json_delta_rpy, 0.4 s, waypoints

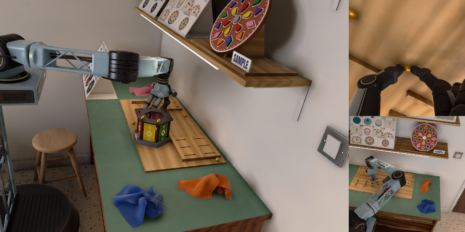R 770 127 33, 0 0 -100, -85 -53 0, 15, tips 0 -20 176, 30 124 157, 0 19 179, -30 119 162. Base. Camera 356 -1284 748, 30 84 -45, 95 -28 12

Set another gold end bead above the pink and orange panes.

{"arm": {"position": {"x": 0.0, "y": 0.0, "z": 8.8}, "rotation": {"roll": -0.1, "pitch": 0.2, "yaw": 0.0}, "grip": 0.00, "thumb": {"thumb_x": 0.0, "thumb_y": 10.0, "thumb_z": -4.1}, "index": {"index_x": 0.0, "index_y": -11.5, "index_z": 9.1}, "middle": {"middle_x": 0.0, "middle_y": -14.4, "middle_z": -6.3}, "ring": {"ring_x": 0.0, "ring_y": -7.8, "ring_z": 5.8}}}
